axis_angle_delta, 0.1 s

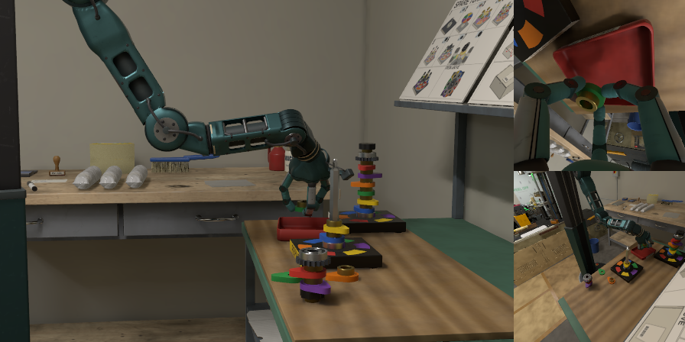R 587 -81 957, 13 35 -93, -98 -12 -18, 33, tips 0 -31 152, 10 6 146, -28 16 152. Base. Camera -276 -1417 1250, 48 87 -13, 88 -48 0

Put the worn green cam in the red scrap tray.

position: 0.0 0.1 -0.8; rotation: 0.28 -0.96 0.06 0.6; gripper: 1.8; thumb: -0.1 2.2 -0.9; index: -0.7 -0.3 -0.4; middle: 2.6 -2.0 -1.5
base: 0.0 0.0 0.0
